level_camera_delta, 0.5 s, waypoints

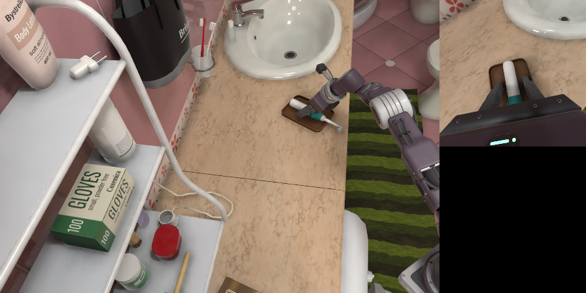R 153 980 887, -41 82 39, 70 0 72, 53. Camera 1002, -12 79 61, 99 15 0

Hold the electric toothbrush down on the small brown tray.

R509499485501498500500
